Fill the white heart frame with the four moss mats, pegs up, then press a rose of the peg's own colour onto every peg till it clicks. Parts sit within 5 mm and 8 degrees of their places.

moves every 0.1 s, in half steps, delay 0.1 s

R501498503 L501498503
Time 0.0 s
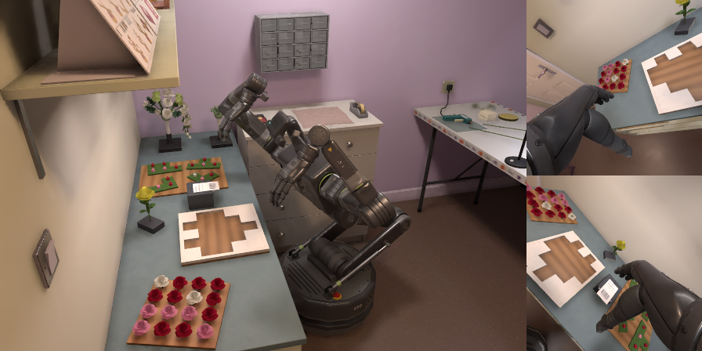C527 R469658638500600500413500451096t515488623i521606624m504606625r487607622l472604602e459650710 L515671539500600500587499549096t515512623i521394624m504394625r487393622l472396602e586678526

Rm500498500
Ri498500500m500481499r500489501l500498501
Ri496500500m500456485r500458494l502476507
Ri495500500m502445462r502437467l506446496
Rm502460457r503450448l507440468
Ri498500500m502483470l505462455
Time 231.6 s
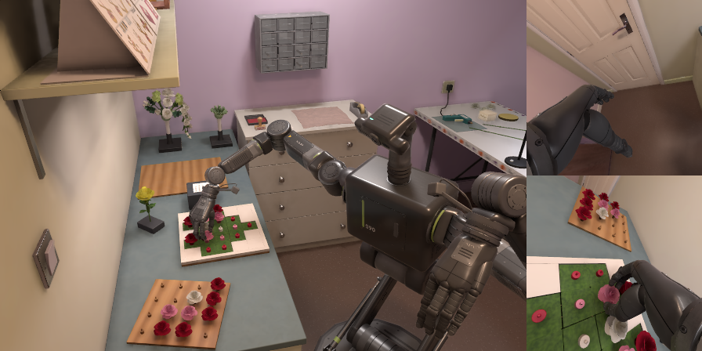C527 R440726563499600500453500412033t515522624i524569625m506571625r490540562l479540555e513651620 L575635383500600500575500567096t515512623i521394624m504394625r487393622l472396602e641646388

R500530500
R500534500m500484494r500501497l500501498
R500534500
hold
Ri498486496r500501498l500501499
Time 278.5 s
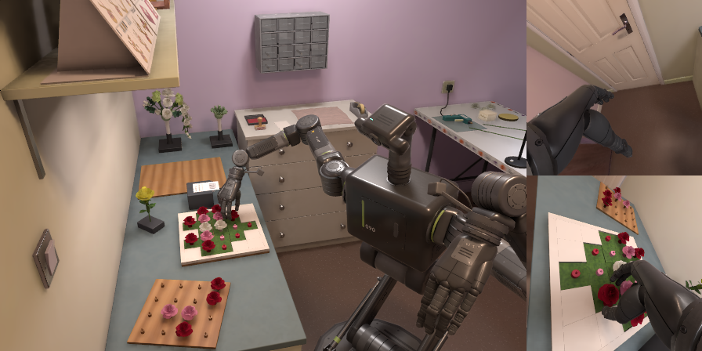C527 R462726598498600503453502412053t515513624i524581626m507580626r491540564l479539557e543651632 L575635383500600500575500567096t515512623i521394624m504394625r487393622l472396602e641646388

R501488498i500499500
R501472498r500500502
R498450490500498500500
R494430474
R485432447500496500500
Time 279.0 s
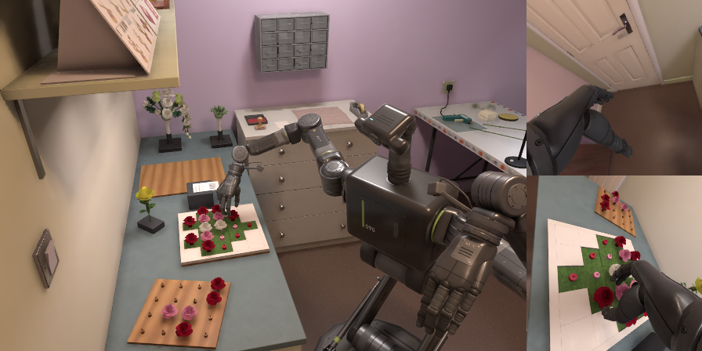C527 R462719597498600503453502412053t515513624i524581626m507581626r491540566l479539559e544649631 L575635383500600500575500567096t515512623i521394624m504394625r487393622l472396602e641646388

R476460417
R468486394498496499500
R465498388498496499500
R465498388498494499500
R466498389500494500500
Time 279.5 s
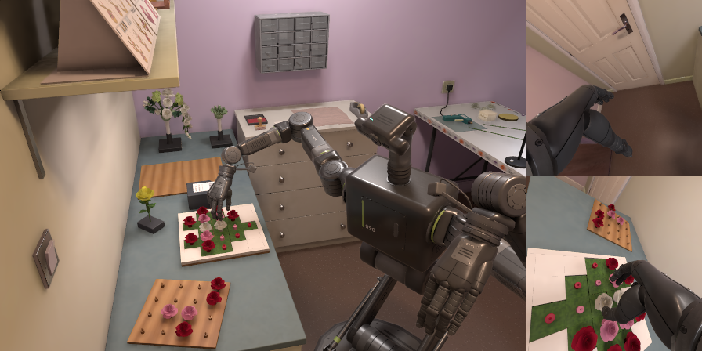C527 R456712578499600502456501410053t515513624i524581626m507581626r491540566l479539559e534646629 L575635383500600500575500567096t515512623i521394624m504394625r487393622l472396602e641646388

R468498390
R467498392500496500500
R467498392497496501500
R465498391497494501500
R467498392
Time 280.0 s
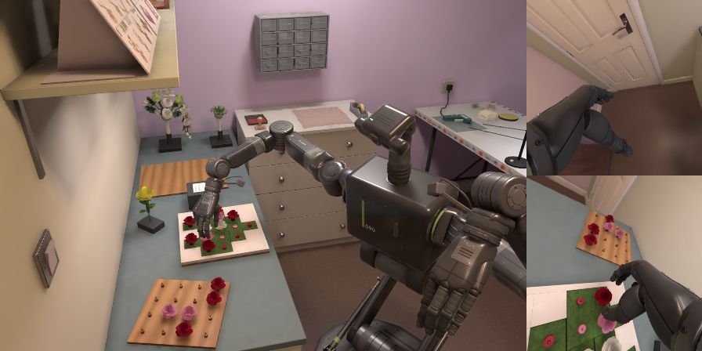C527 R447712551499600502460502408053t515513624i524581626m507581626r491540566l479539559e514651621 L574635383500600500575500567096t515512623i521394624m504394625r487393622l472396602e641646388

R467498392500496500500
R468498390500496500500
R468498390499494502500
R468496390
R468496390497496501500
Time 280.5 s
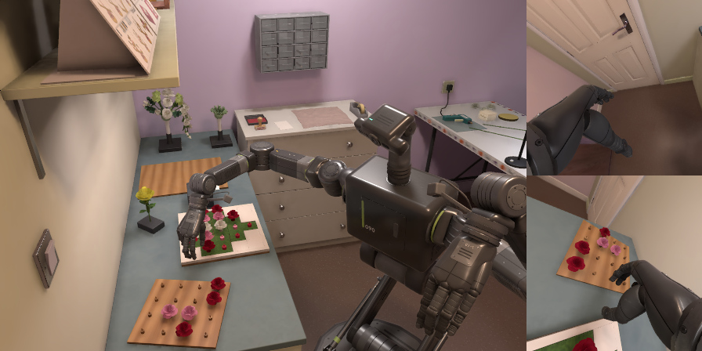C527 R437712521499600501464501407053t515513624i524581626m507581626r491540566l479539559e495666605 L574635382500600500575500567096t515512623i521394624m504394625r487393622l472396602e641646388

R469498393498496499500
R468498394500494500500
R469496393e457520393
R469496393499496502500e464510390
R469502393497496501500e471508389
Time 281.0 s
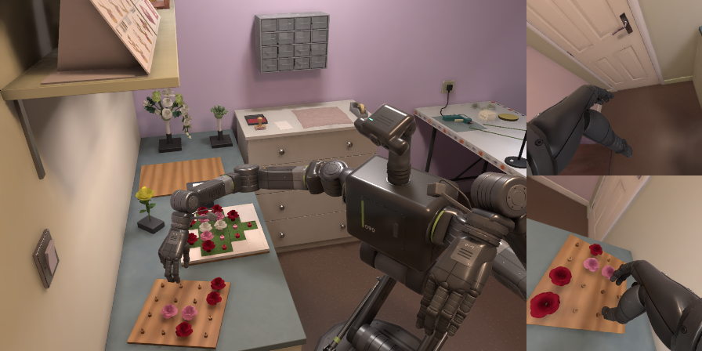C527 R428712493500600501467501405053t515513624i524581626m507581626r491540566l479539559e481676580 L574635382500600500575500567096t515512623i521394624m504394625r487393622l472396602e641646388

R471512398499494502500
R477526420
R486538454499498502500
R493538483
hold
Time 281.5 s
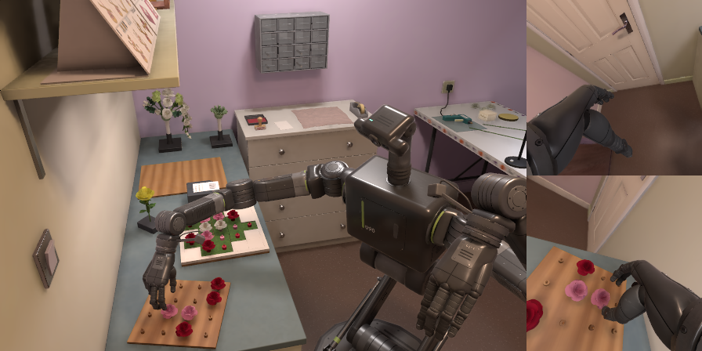C527 R422718473500600501471501404053t515513624i524581626m507581626r491540566l479539559e476678557 L574635382500600500575499567096t515512623i521394624m504394625r487393622l472396602e641646388

hold
R501498503
hold
R502500501
R503512504
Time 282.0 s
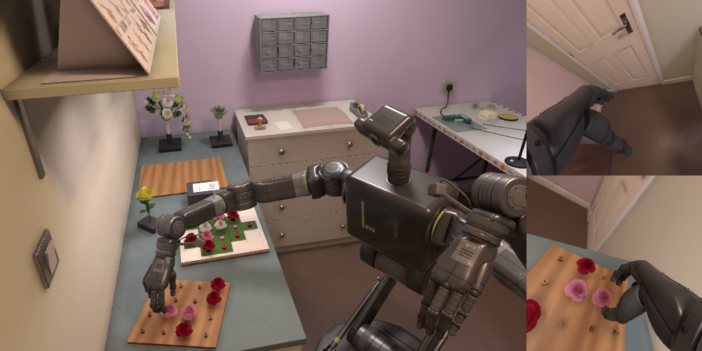C527 R422720473500600500471500404053t515513624i524581626m507581626r491540566l479539559e476680556 L574635382500600500575500567096t515512623i521394624m504394625r487393622l472396602e642646388

R503526504
R502538505
R501538503
R502532501
R502522501
